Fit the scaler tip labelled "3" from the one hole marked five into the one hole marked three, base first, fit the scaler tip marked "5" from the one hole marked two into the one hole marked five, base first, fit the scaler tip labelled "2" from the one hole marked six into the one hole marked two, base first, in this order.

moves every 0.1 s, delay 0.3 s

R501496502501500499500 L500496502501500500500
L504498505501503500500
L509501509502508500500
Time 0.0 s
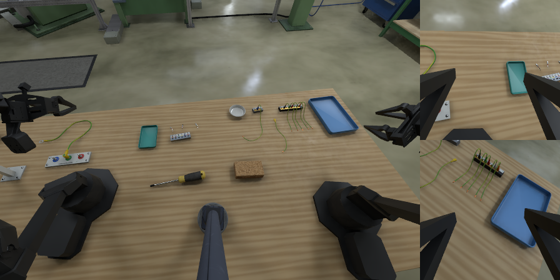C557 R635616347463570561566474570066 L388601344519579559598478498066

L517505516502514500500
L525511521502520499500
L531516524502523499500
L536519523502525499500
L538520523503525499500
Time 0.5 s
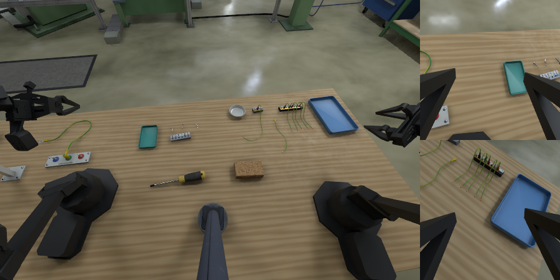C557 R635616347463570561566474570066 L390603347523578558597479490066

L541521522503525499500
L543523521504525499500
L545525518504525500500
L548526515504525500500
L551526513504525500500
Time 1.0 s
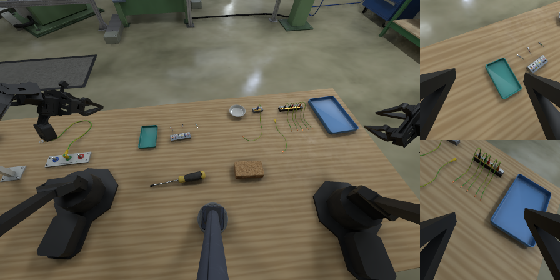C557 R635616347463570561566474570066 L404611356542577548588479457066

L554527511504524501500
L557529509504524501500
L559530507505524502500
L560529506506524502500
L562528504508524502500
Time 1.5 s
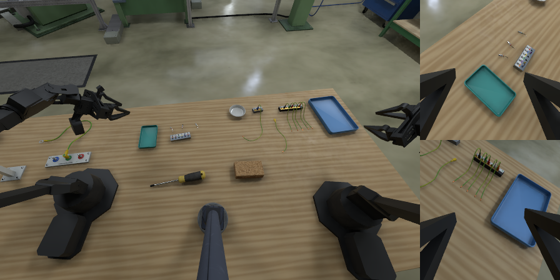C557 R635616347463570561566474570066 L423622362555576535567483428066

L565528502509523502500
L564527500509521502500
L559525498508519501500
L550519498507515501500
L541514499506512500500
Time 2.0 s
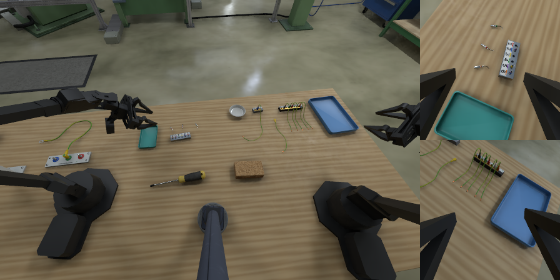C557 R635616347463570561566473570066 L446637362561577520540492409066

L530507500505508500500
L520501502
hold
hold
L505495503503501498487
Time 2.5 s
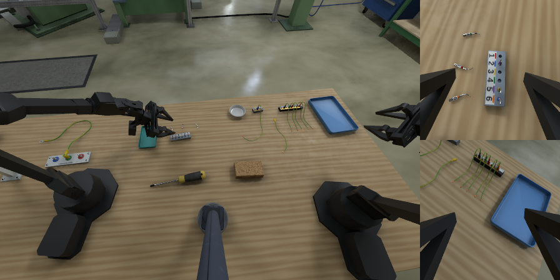C557 R635616347463570561566473570066 L462646360561578513522499402066

L503504499501501499500
L500514494500501500478
L498523489498500501500
L498525489498500501483
L498524492
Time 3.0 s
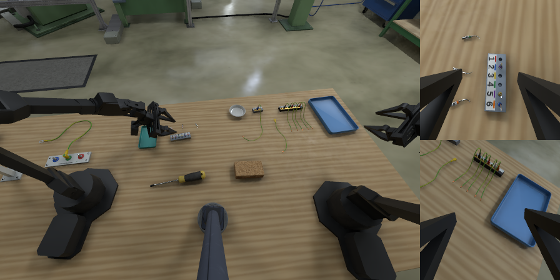C557 R635616347463570561566473570066 L463647360562577513521500402049

L499522496
L500518499
L501513500
L501507500500499500500
hold
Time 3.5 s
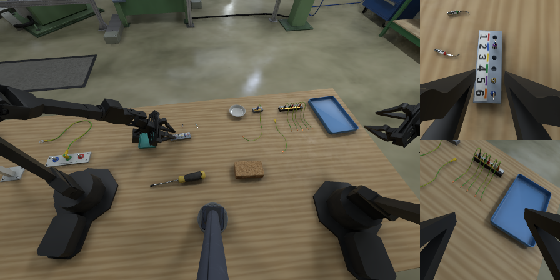C557 R635616347463570561566473570066 L461657357561579511520499402028

hold
L502493502501500498500
L503488503501499497500
L504487502501500496500
L506487501
L505489501
L505490501502501497500
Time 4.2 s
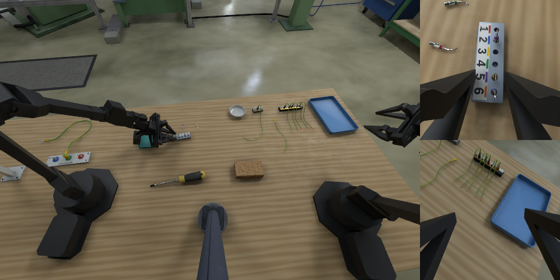C557 R635616347463570561566473570066 L462660357561579511521498402028

hold
hold
L503495502501501499500
L502498502499500499500
L502499503
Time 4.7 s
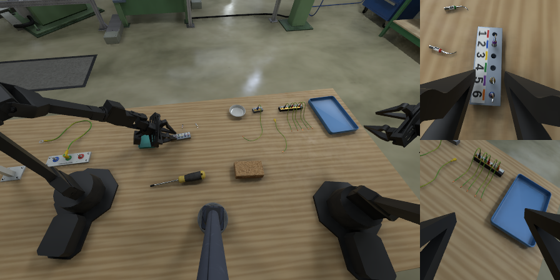C557 R635616347463570561566473570066 L462659357562577511521497402028

L502498504499500499472
L502494505501499499500
L503491506502499498500
hold
hold
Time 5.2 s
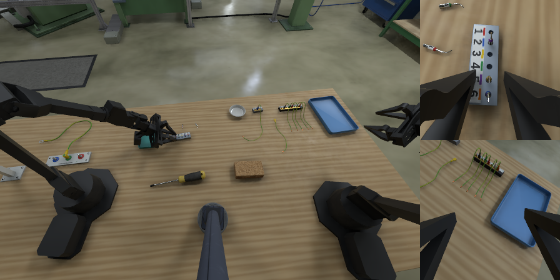C557 R635616347463570561566473570066 L462660356562578509520495402022

L503491506
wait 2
L504489506503500498500
L504487507503500497500
L504484508
L505481508
L504478508
L504477508504499497500
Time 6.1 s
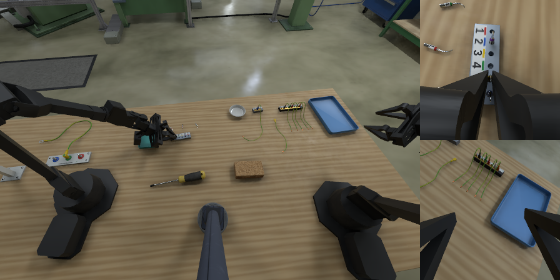C557 R635616347463570561566473570066 L462660356562578509520495402003

L506477508
L509479508505499498500
L515485507503500499500
L521490506502501499500
L524494505
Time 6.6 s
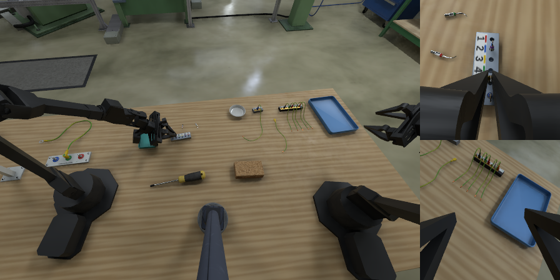C557 R635616347463570561566473570066 L462656357563577510521496402003

L523498506
L518500505
L512499505
L508498504501500499500
hold
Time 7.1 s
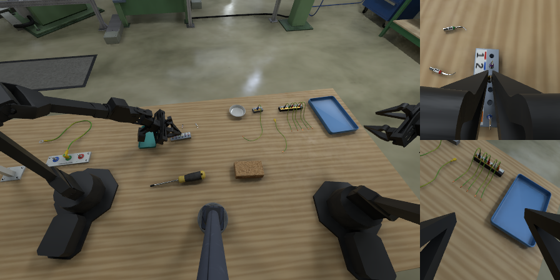C557 R635616347463570561566473570066 L468656358562578510520497402003

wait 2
L503494501
L501494500500500499500
L500497499
L500499499499500500500
L501498501500500499500
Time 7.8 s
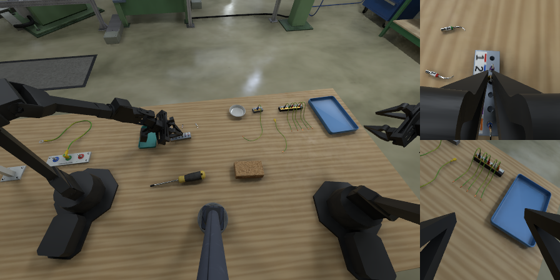C557 R635616347463570561566473570066 L469657358562578510520496402003

L503497503
L503497504
L503498505
L504498505501500499500
L504498505
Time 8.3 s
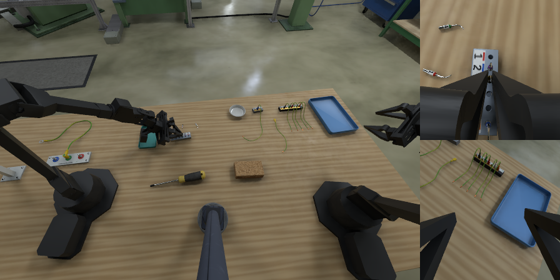C557 R635616347463570561566473570066 L469658358561578509520495402003

L503497505501500499500
hold
hold
hold
L503494506501500499500
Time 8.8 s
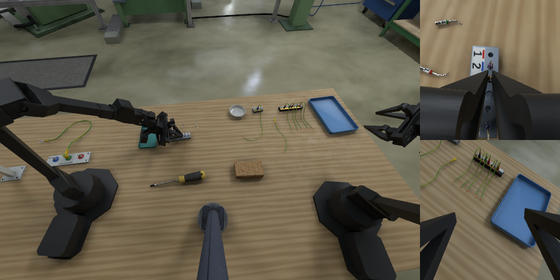C557 R635616347463570561566473570066 L469659358561579508520494402003

L503495506
L503495506501499499500
L503495506501499499510
L503493506
L502491505502499498500
hold
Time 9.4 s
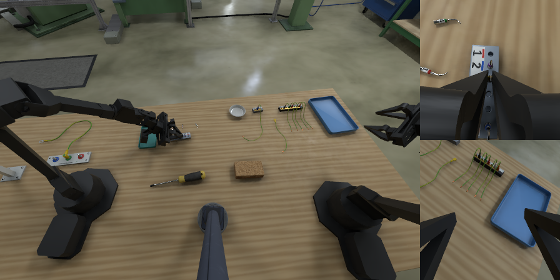C557 R635616347463570561566473570066 L469660358560579507520494402004

L503490505
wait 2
L503487504504500498500
L504484503505500497514
L508485504505500498500
L513490503503500499500
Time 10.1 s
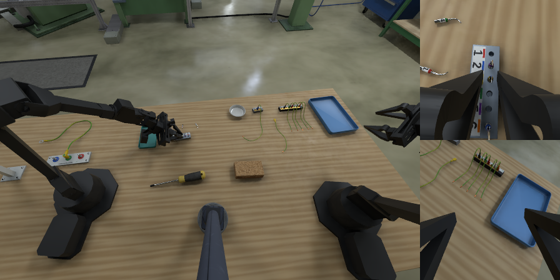C557 R635616347463570561566473570066 L469660358560579508520494402013

L515495503
L516497505
L512499505
L510498504
hold
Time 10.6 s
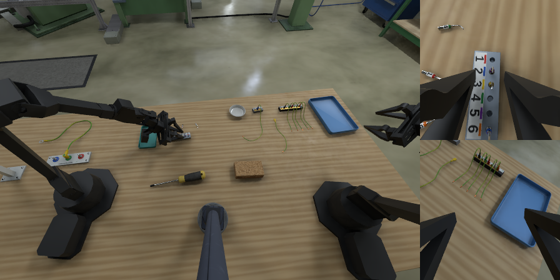C557 R635616347463570561566473570066 L470658358560579510521496402027

hold
L507493503502501498500
hold
hold
L506493503501501498500
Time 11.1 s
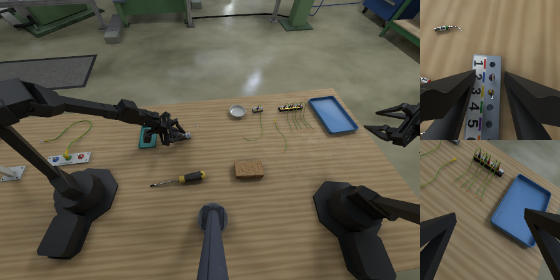C557 R635616347463570561566473570066 L472660359560579510521496402027

L507492503500501498500
L506492503
L505492504501500498472
L504491504
L504490504
L503489504
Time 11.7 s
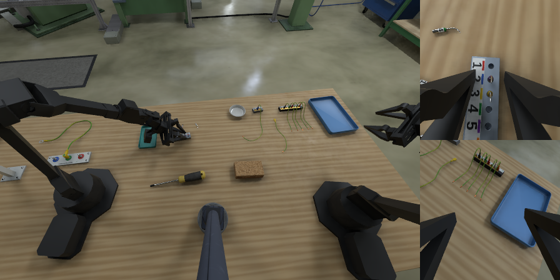C557 R635616347463570561566473570066 L472660358560579509520496402027

hold
L504489504
hold
hold
L504487504503500497500
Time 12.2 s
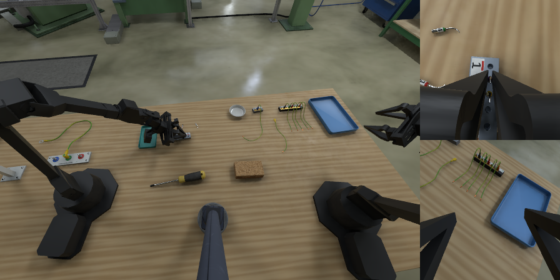C557 R635616347463570561566473570066 L472660358560580509520495402003

L505485504
L505482504
L505479505503500497500
L505478504
L505477504
L503476504503500496500
L501474504504500495500
L501469506504500495500
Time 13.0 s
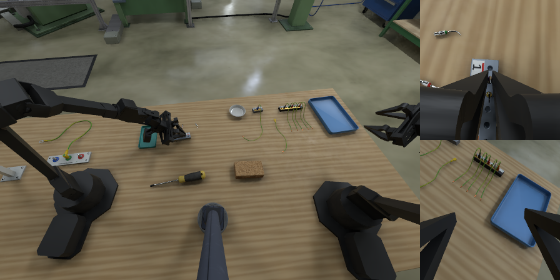C557 R635616347463570561566473570066 L472658358560579509520495402003

L499467507
L494471504
L490477502502499498500
L483482500
L475488498
